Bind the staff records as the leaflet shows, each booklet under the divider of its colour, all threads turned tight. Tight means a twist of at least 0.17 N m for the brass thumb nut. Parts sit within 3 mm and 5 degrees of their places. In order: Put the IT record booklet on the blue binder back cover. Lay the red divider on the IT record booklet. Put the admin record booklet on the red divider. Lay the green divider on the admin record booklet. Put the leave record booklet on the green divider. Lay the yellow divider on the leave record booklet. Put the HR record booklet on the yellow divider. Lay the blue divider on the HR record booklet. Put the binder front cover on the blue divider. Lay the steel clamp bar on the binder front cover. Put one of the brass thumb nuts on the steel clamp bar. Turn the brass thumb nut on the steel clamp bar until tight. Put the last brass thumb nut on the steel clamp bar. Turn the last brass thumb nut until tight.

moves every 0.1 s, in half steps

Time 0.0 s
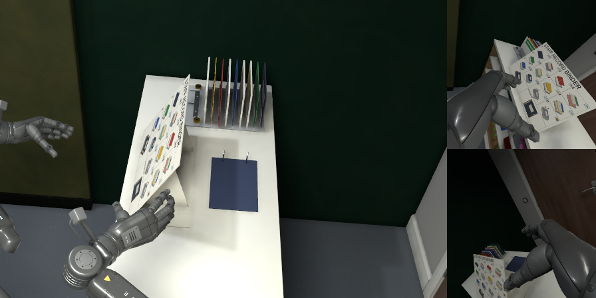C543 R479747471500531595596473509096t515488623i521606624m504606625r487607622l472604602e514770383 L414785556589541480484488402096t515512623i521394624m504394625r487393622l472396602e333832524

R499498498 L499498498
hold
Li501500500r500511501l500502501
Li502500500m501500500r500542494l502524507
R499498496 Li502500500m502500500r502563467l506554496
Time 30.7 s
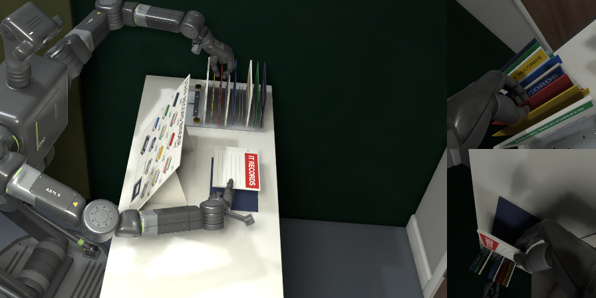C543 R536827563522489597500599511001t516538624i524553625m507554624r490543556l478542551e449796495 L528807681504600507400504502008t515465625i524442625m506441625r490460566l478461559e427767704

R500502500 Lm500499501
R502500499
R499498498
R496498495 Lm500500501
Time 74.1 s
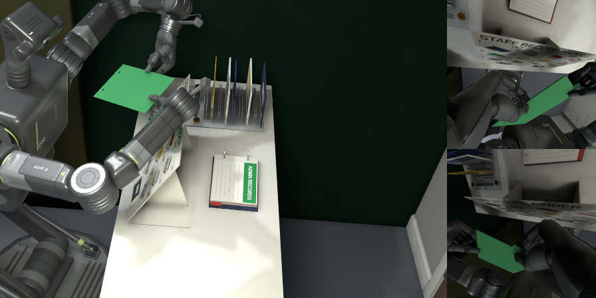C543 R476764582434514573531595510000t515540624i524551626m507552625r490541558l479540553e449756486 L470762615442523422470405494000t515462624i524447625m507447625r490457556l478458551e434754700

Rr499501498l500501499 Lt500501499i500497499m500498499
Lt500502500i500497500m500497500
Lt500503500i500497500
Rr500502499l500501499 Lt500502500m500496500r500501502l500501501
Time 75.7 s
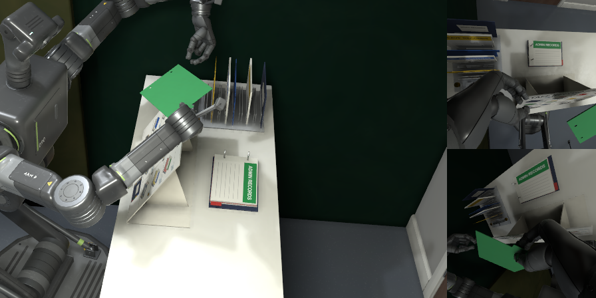C543 R501757565473509596541591504000t515539624i524551626m507552625r490543556l478542551e443755474 L504766643451561437428431490010t515465624i524440625m507441625r490460566l479461560e440749696

R616546461534546519500e508560501 L604526570540526463500e543468463
R607574470537538527500e516576515 L603530568541524462500e541474465
R590598480531534532500 L600534568542524459500
R570616488519530533500 L597536567541524457500
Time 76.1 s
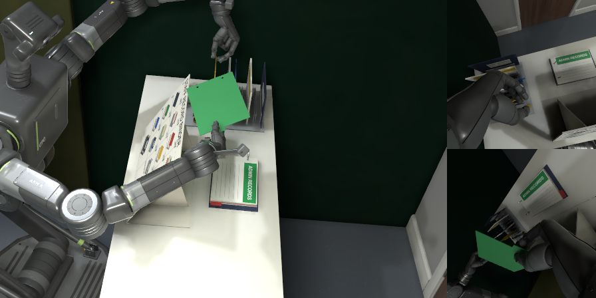C543 R524769559500485599528595515000t515539624i524551626m507552625r490543556l478542551e445768476 L524773658461585464412454489010t515465624i524440625m507441625r490460566l479461560e448743689

R550620490504526532500 L595542567541522457500
R535626494489524528500 L592548564538522457500
R525626497479522526500e511516522 L584556560535520459500
R516620501477518520500e511510522 L571556549529518466500
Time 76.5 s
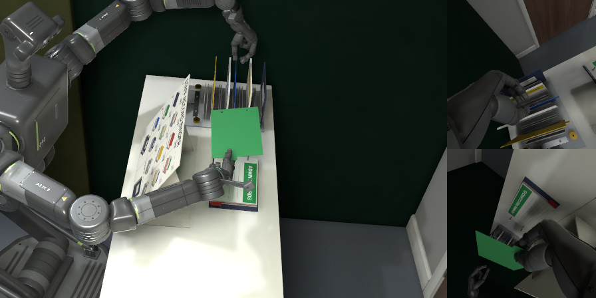C543 R533794558519490598511599508000t515539624i524551626m507552625r490543556l478542551e447776480 L543783672482598491402481494010t515465624i524440625m507441625r490459566l479461560e452746687

R511608504478514514500 L558562541526514471500
R506600508483510510500 L547568533519512476500
R502588513488506507500 L535572524514510482500e504524502
R500578513492504503500 L521568514508506487500
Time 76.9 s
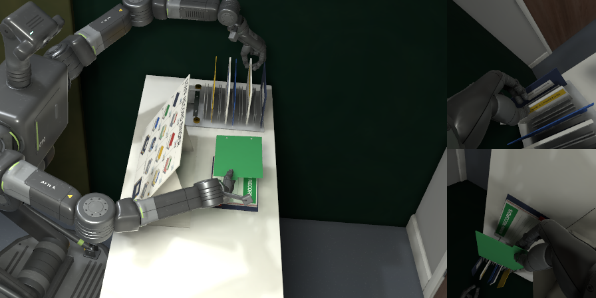C543 R535812559526503596504600496000t515539624i524551626m507552625r490543556l478542551e448780484 L553794679496600504400496501010t515465624i524440625m507441625r490459566l479461560e453751688

R497552512 L509548506504502492500
R496526505 L500524500502500496500
hold
hold
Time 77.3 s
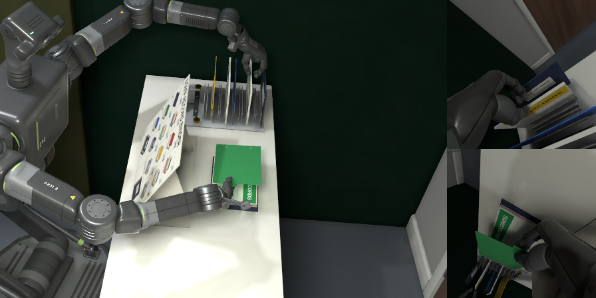C543 R535822562527505596503600494000t515539624i524551626m507552625r490543556l478542551e449783486 L555803680500600507400500502010t515465624i524440625m507441625r490459566l479461560e453753688

hold
R498508501502500506500 L498510511
R498516504506500511500 L497520522
R496524505506500511500 L497528522
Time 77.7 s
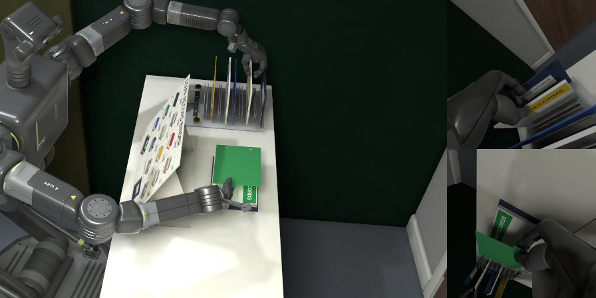C543 R535823562527505596501600494000t515539624i524551626m507552625r490543556l478542551e449784488 L555804682500600507400500502010t515465624i524440625m507441625r490459566l479461560e453754688

R497520502503500508500 L497524510
R496514498 L497514500
R498508497
R500502497
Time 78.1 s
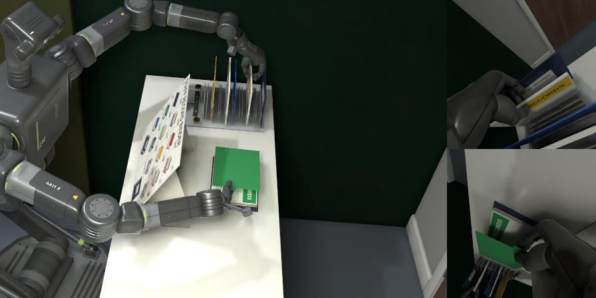C543 R535827562527505596496600496000t515539624i524551626m507552625r490543556l478542551e449787489 L555809684500600507400500502010t515465624i524440625m507441625r490459566l479461560e453755689

L496496498
R499498498
R496500495
R494500495
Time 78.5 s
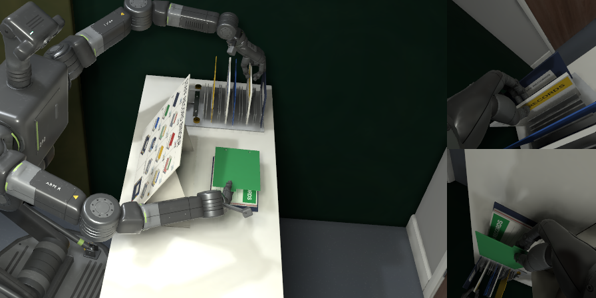C543 R536828562527505596496600496000t515539624i524551626m507552625r490543556l478542551e450787490 L555809684500600507400500502010t515465624i524440625m507441625r490459566l479461560e453755689

R492500499
R494500502
R496500505
R500498503
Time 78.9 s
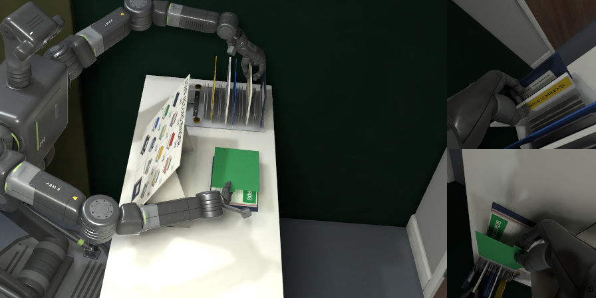C543 R535828562527505596496600496000t515539624i524551626m507552625r490543556l478542551e449787489 L555809684500600507400500502010t515465624i524440625m507441625r490459566l479461560e453755689

R503498500
R500500497
R496502495
R495502496
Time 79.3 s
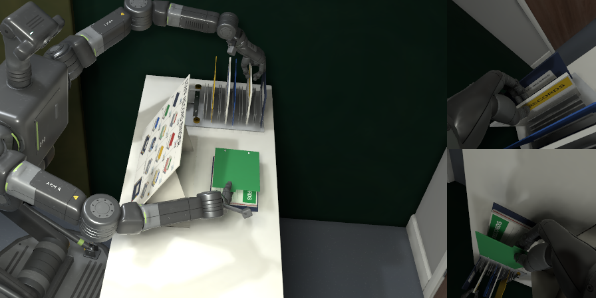C543 R535829562527505596496600496000t515539624i524551626m507552625r490543556l478542551e449787490 L555809684500600507400500502010t515465624i524440625m507441625r490459566l479461560e453755689

hold
hold
hold
R499498498494500502500t504522491i496488495m498491496 Lt500496500i500503500m500504500
R497500500485500504500t504523490i496487494m498491495
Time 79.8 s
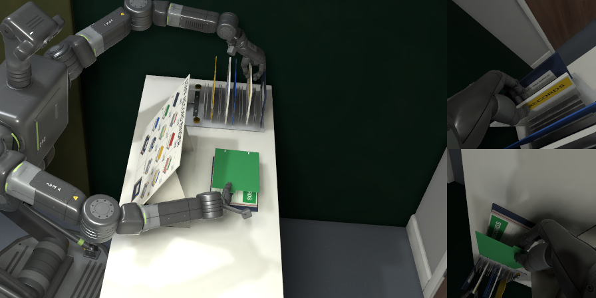C543 R535829562527506596496600495000t515539624i524551626m507552625r490543556l478542551e450787490 L555809684500600507400500502009t515465624i524441625m507442625r490459566l479461560e453755689

R498500501478500507500 Li500504500m500505500
R498502504473500507500e516458525 Lt500501500i500504500m499500500
R498504504470500507500t504524490i495489495 Li500504500
R498504501472502506500 Lm500499500
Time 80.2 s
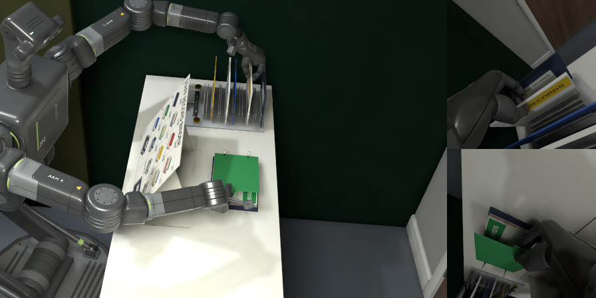C543 R536831563526523594491597478000t515539624i524550625m505552625r490543556l478542551e452780494 L555809684500600507400500502005t515464624i524445625m506444625r490459566l479461560e453756689

R498502501478502504500 Lt501490497i499502499m500505498r500500499l500500499
R497502500487502502500 Lt502481493i498505497m500509496r500500497l500500497
R497500500493500500500t504522490i498486494 Lt503475490i498509496m499511495l501500497
L496492498t502478491i498510496m499511495r500500497
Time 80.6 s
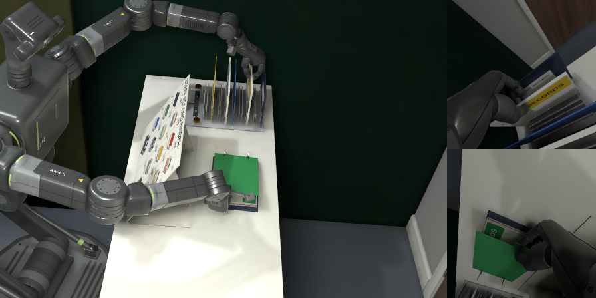C543 R536832563526534590489594468000t515540624i524551626m505552625r490543556l478542551e454777497 L555809684500600507400500502001t515461623i523445625m506445625r490460563l479461557e453756689

R497498500 L496476498r500500497l501499498
L497460500m500511494l501500498
L499442498r500500497l500500498
L498436497l500500498
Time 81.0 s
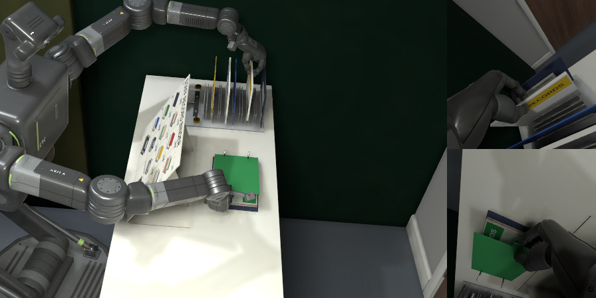C543 R536832563526534590489594468000t516540624i527550625m505552625r490543556l478542551e454777497 L555805684500600507400500502001t515461624i524446625m507446625r490460561l479461555e453754689

L498438497r500499497l500500498e506480491
L496448498e504482492
Ri492486493m500490495 L497468500r500499498l500499498e502488493
Le504494495
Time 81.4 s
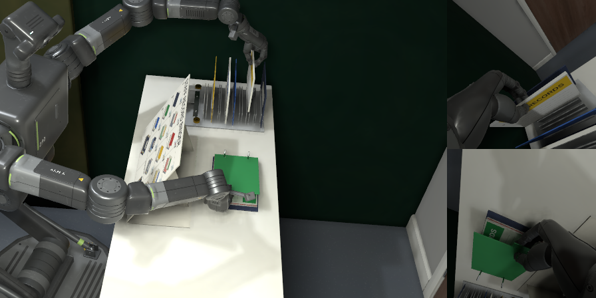C543 R536832563526534590489594468000t516540624i527550625m505552625r490543556l478542551e454777497 L555794684500600507400500502001t515461624i524446625m507446625r490459557l479460552e453751688

hold
Lr499499499l500499499
hold
Rt501512496i496493497m500495498 L496482495
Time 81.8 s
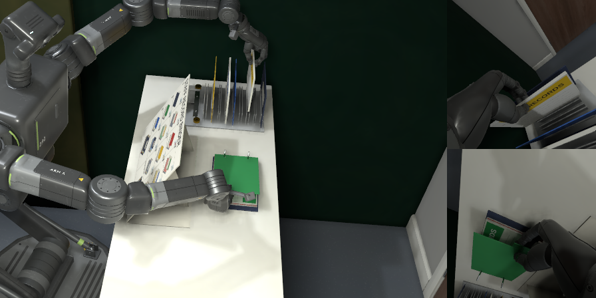C543 R536832563526534590489594468000t516539624i527550625m506552625r490543556l478542551e454777497 L555794684500600507400500502001t515461624i524446625m507446625r490458556l478459551e453751687

R497496500500500500500t499500500i500499500m500499500 L496456491
R497494500t500499500i500501500m500501500 L494420482
R498492497t500499500i500502500m500502500 L491390474498498501500
R496492491t500499499i501504500m500502499 L484372465492494506500e512448466
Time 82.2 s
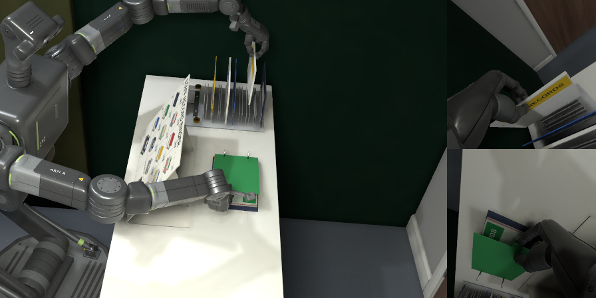C543 R536832563526534590489594468000t516537624i528552626m506553625r490543556l478542551e454777497 L555782681500600507400500502001t515461624i524446625m507446625r490458556l478459551e454747686

R494492482t500498500i501503500m500503500 L475370456484490509500e513442460
R490490470t500492500i501512500m500509500r500498504l500499503 L463376450478484514500e509440458
R488486457t500487500i498514500m500513500 L451382444472480519500
R487472452502498499500t500486500i497515500m500514500r500498507l501498506 L441392441464476522500
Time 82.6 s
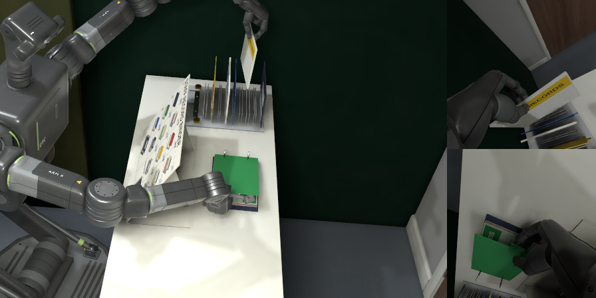C543 R535830558526534590489594468018t516530624i528563625m506563625r490541559l478541553e452776492 L549758672492599493401491493001t515461624i524446625m507446625r490458556l478459551e455735679

R488452457503494498500t500492500i497509500r500500504l501499503 L432400439459472525500
R485424469507484492500i497505500r500500504l500500503 L427408439455470526500
R476396478513470488500l500500502 L423412437452472526500
R469378485520460483500r500500502e489470471 L418424436451474524500
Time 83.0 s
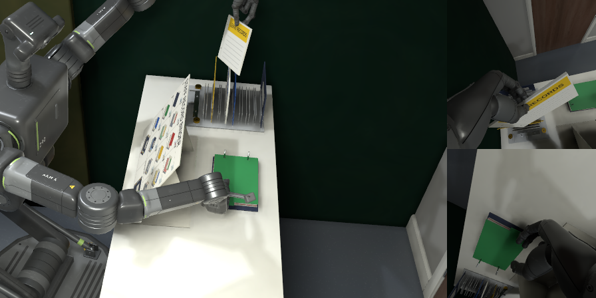C543 R532818551519529594496596471035t516522624i524572626m506572625r490541564l478540557e450772485 L535740659481590462406472480001t515461624i524445625m507446625r490458556l478459551e454729676

R465368493523452480500r500500502e490470483 L411434431450478523500
R462370503523448478500l501500501e500472500 L405458429451482524500e457516549
R460368510523446478500r500499501e506472515 L398490426451488529500e454538562
R456370515520446480500e511466529 L396528428459496535500e461554561
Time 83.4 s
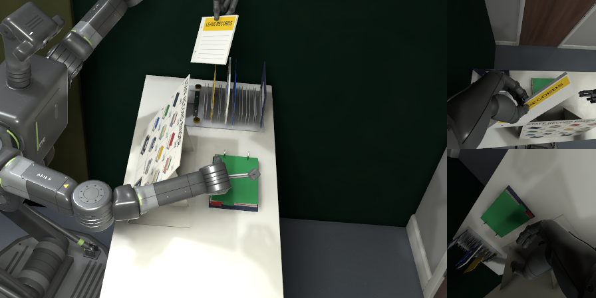C543 R524792551489514598516598488035t516522624i524572626m506572625r490541566l479540559e449766483 L518731645475570433415451481001t516461624i524445625m507446624r490458556l478459551e446731684

R452372519514448482500l500499501e513456538 L401556434466502545500e471562551
R444374522506452485500e511444539 L405576439475506553500e483562540
R435378523496460491500e503432535 L408584444480506557500e485560534
R420386527481466492500e493422520 L407588445481508559500e485556531
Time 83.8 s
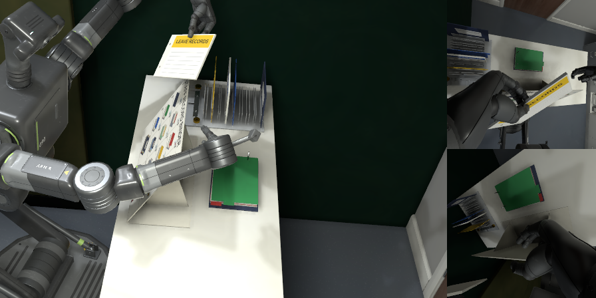C543 R513768555460512591527596499035t516522624i524572626m506572625r490540566l479539560e450755489 L499742632455545423435424494001t516462624i524445625m507446624r490458556l478459551e441742693

R403400534466476488500e482416503 L405588446484508559500
R393420544464478479500e474416492 L404584444485508556500
R389442555470476470500 L403578440487506552500
R404474559482476469500 L411560441488504541500
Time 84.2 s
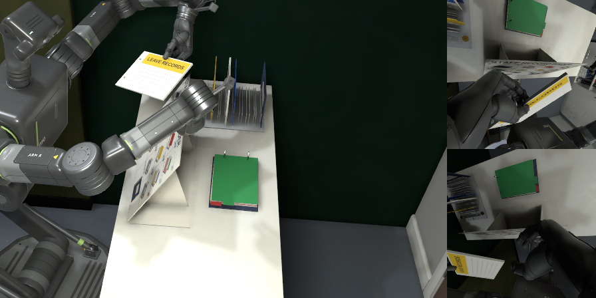C543 R496754562450533580538592486035t516522624i524572626m506572625r490540566l479539560e445740487 L483756623441521422463407503001t516462624i524445625m507446624r490458556l478459551e437752698

R428502551490482477500 L427540449493504528500
R458516534499490488500 L451520464496502515500
R482512516 L476508481
hold
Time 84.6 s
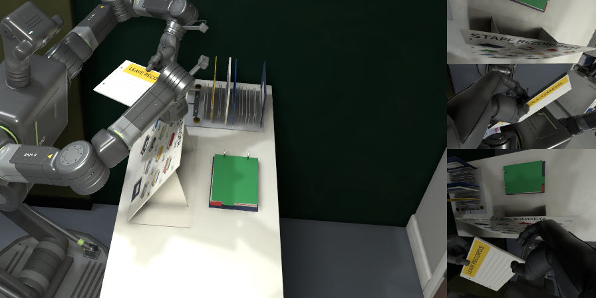C543 R483755571447545572551585485035t516522624i524572626m506572625r490540566l479539560e444739485 L470762615437507423479402508001t516462624i524445625m507446624r490458556l478459551e435757700

hold
hold
R492508503506498508500t499502500i500497500m500497500
R488518507515498516500t499504500i500494500m500495500
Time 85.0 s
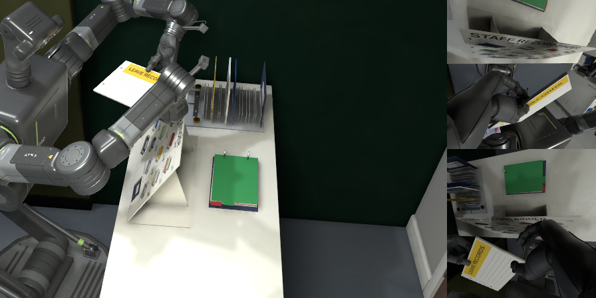C543 R483755571447543573550585486034t515522624i524572626m506571625r490540566l479539560e444739485 L470762615437507423479402508001t516462624i524445625m507446624r490458556l478459551e435757700

R484528512521498524500t500504500m500495500
R484528512523498525500t500504500i500494500m500495500
R481528514525496527500t500504500i500494500m500495500
R479528518523496525500i500494500m500495500
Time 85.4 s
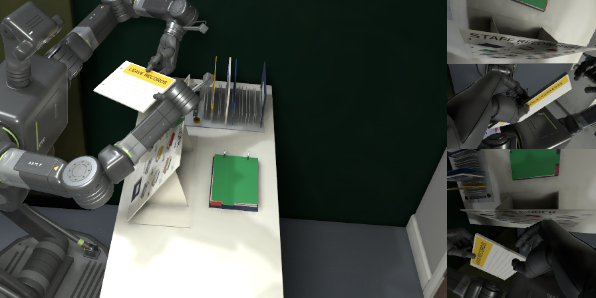C543 R480760574440523577536593500022t515527624i524564626m506564625r490540566l479539560e447749483 L470763615437507423479402508001t516462624i524445625m507446624r490458556l478459551e435757700

R472522526516498518500t500504500i500494500m500495500e508536497
R468514534507500510500t500504500i500494500m500495500e504512502
R466508538t500504500i500494500m500495500
R469504535t500504500i500494500m500495500
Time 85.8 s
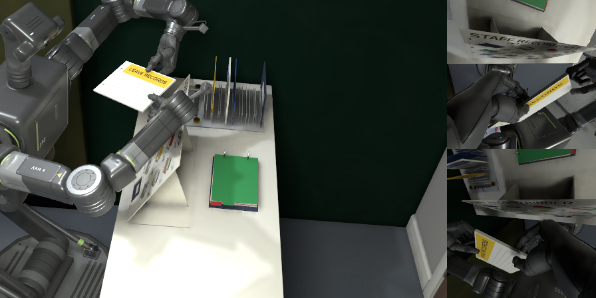C543 R475763581438511577527596508010t515532624i524556626m506558626r490540566l479539560e448754483 L470762615437507423479403508001t516462624i524446625m507446624r490458556l478459551e435757700

R478504521t500504500i500494499m500495499
Rt500504500m500495500
Rt500501500i499498499m501500500
Rt501509497i498495498m500497498r500500499l500501499
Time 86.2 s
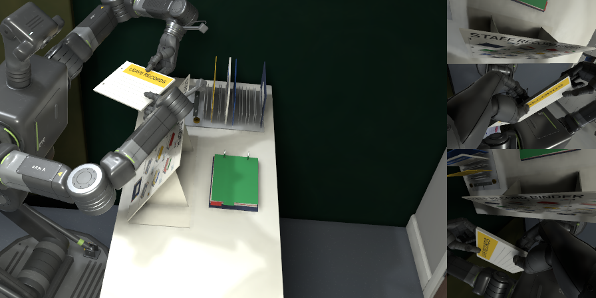C543 R473764583438512577527596507004t515534625i524553626m506553626r490540566l479539560e448754484 L470762615437507423479403508001t516462624i524446625m507446624r490458556l478459551e435757700

Rt502518493i497491496m500493495r500500497l501500497
Rt503523490i497487495m499490494l501500497
Rm499491495r500500497l501501497
R497498500m499490495r500500497l501500497
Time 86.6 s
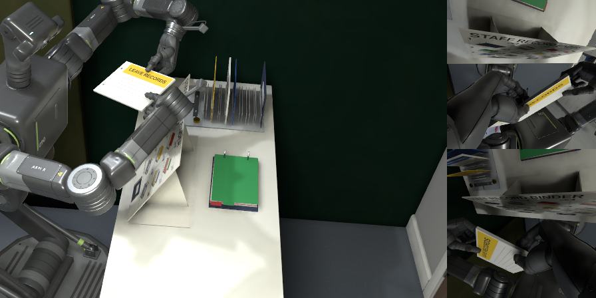C543 R473764583438512577527596507001t516537624i525552626m506553624r490540563l479539556e448754484 L470762615437507423479403508001t516462624i524446625m507446624r490458556l478459551e435757700

Rt502521491r500500497l500500498
Rr500500497l500500498
hold
Rm498491496r500501497l500501498 Lt501489496i499505498m499505498
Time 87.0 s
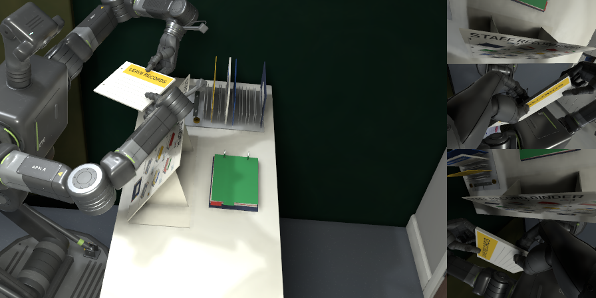C543 R473764584438512577527596507001t516536624i525552626m508552624r490540559l479540554e448754484 L470762615437507423479403508001t515462624i524446625m507446624r490458556l478459551e435757700

Lt500499500i500501500m500501500
Lt500501500i500499500m500499500
Rt502522491r500501499l500501499 Lt500501500i500498500m500498500
Li500498500
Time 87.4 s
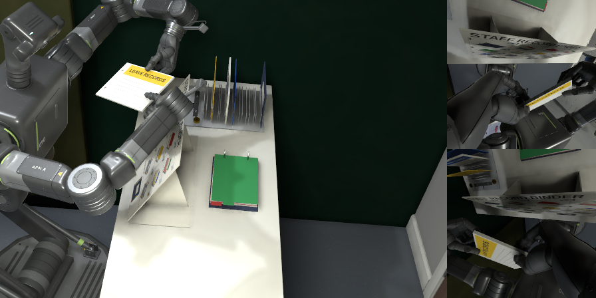C543 R473764584438512577527596507001t515536624i525551625m507552625r490541557l478541552e448754484 L470762615437507423479403508006t515465625i524444625m507444624r490458556l478459551e435757700

hold
Rt503523491r499501499l500501499 L509496508500502497500
L527492527502502493500
R499488486502504499500 L559490546505504484500
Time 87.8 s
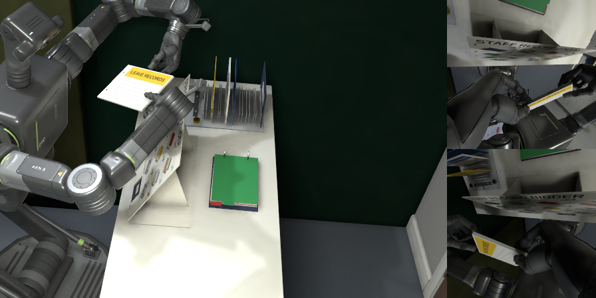C543 R473764584438512577527596507001t515536624i525550625m507552625r490542556l478542551e448754484 L474762618436509423477403507006t515465624i524444625m507444624r490458556l478459551e436756700

R507474465502512496500 L590490558510508470500e530462477
R521458442503528490500 L610494558518512457500i500499500m500499500r500500503l500500503e542448466
R540452423505544486500 L618498555525514449500m500498501r500501504l500501503e549446459
R556452418508554484500 L619504549531516447500i500499500m499498501r500502507l501502506e548452454
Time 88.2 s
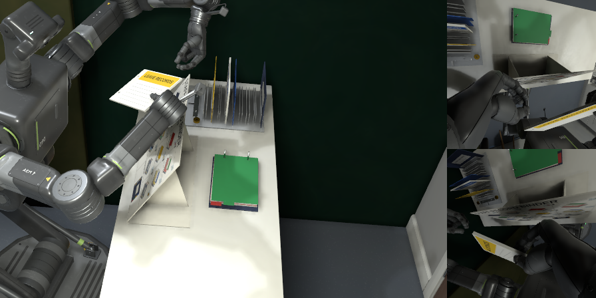C543 R479757573456514589535594503001t515535624i524550625m507552624r490542556l478542551e442751474 L495763630437536431451413499007t515464624i524443625m507443625r490459559l478459554e443748694

R566458424510558483500 L616506548533516448500i500499500l500501504e549456451
R571466432511560484500 L612506554541514455500r500501504e548458447
R575474437514560485500t504524490r500501500 L603506561549512461500l500500502e544456445
R579482442519558486500 L586508568555510467500r500500502e530460453
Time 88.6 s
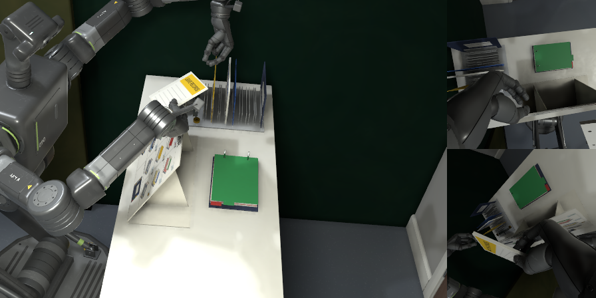C543 R495751561495509599544590494001t515535624i524550625m507552624r490542556l478542551e432748463 L517766642446569452429432484008t515464624i524442625m506442625r490460565l478460558e452740684

R584492442522558486500 L563514578557512470500
R589504449528554487500 L536522585552516466500l501500501
R593518458532552489500 L517532590543522461500
R599538466540546490500e508536497 L501544592535528457500
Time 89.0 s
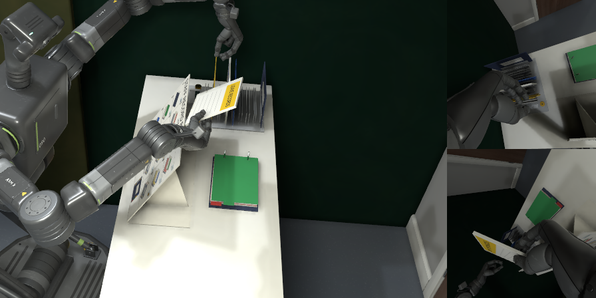C543 R515752551530490595548587494001t515535624i525550625m507552624r490543556l478542551e428751458 L524772659461590483413457475008t515464624i524442625m506442625r490460566l479461559e451738684

R604558475545540494500 L493552585527534455500
R604580485546532498500 L488562574521536454500
R595598497545520504500 L486572565518534457500
R576612508536506511500 L486580555513530463500
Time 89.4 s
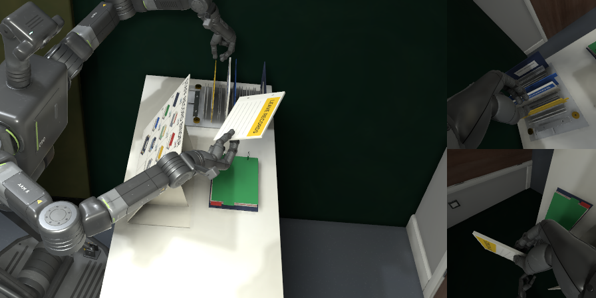C543 R535767548546464581549587510001t515535624i525550625m507552624r490543556l478542551e434764462 L524785675487599502401487493008t515464624i524442625m506442625r490460566l479461559e437753698

R554626519524492522500 L487586542510524470500
R529630529505478531500 L489584528506516481500
R505628536493466538500 L492576516503510488500
R487616537485462536500e531530559 L495552506
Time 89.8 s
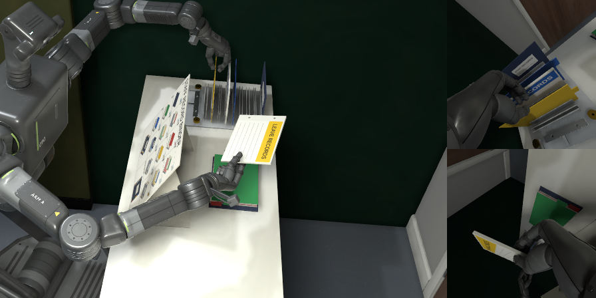C543 R540792554540472587527595518001t515535624i525550625m507552624r490543556l478542551e441785473 L523801680500600507400500503008t515464624i524442625m506442625r490460566l479461559e427767704

R482606536484466532500e531512555 L497526500
R481598532483472525500
R484594529486480521500t504525490m499493496
R487584527488486514500 L497496500
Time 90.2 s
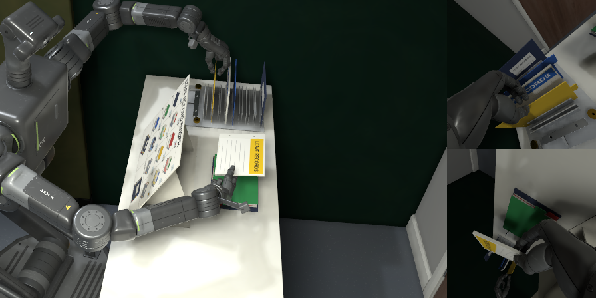C543 R536812561528487595508599511001t515535624i525550625m507552624r490543556l478542551e446788483 L523803680500600507400500503008t515464624i524442625m506442625r490460566l479461559e426768704

R492572523493492508500
R494550515
R496526505
R497504500500500500500
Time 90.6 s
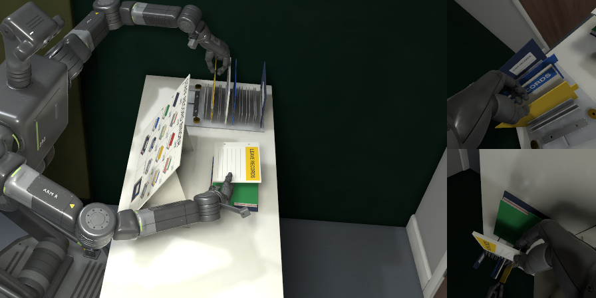C543 R536821564526490596506599509001t515536624i525551625m507552624r490543556l478542551e447793488 L523803681500600507400500503008t515464624i524442625m506442625r490460566l479461559e426768705

hold
hold
R498502501499502506500 L496508508
R500506503500502513500 L498518517502498499500
